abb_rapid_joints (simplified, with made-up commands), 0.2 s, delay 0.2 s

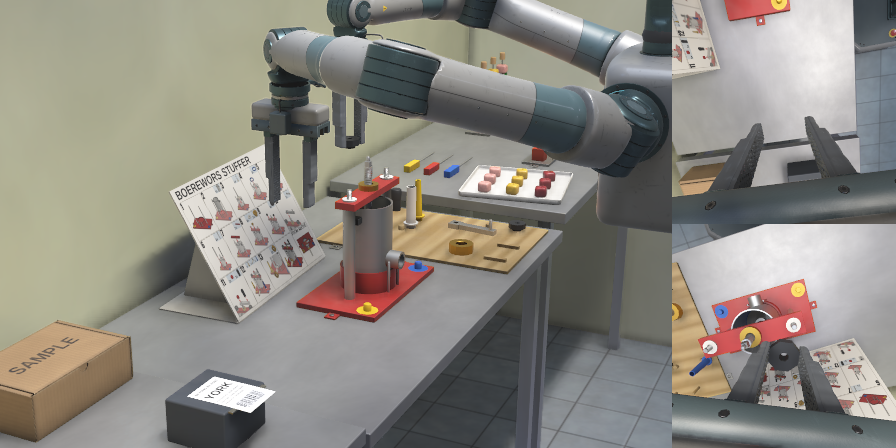R joints 109 6 -97 76 -71 90 -86, 636 47 338, 0 -1 -100, 43 90 -1, 38. L joints 121 53 -116 99 -72 87 -51, 598 371 314, 0 0 -100, -100 3 0, 57. Torso joints 703. Camera -261 1982 884, 41 -85 -32, -90 -43 0
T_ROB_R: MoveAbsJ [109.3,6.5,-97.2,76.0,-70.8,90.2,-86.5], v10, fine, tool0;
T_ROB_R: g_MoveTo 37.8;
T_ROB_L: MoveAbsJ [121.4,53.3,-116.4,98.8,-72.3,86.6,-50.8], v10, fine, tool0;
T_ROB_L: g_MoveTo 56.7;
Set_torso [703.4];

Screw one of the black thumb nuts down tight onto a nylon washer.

T_ROB_R: MoveAbsJ [104.5,4.7,-98.2,78.5,-75.0,85.9,-90.9], v200, fine, tool0;
T_ROB_R: g_MoveTo 27.9;
T_ROB_L: MoveAbsJ [121.4,53.3,-116.3,98.8,-72.3,86.6,-50.7], v10, fine, tool0;
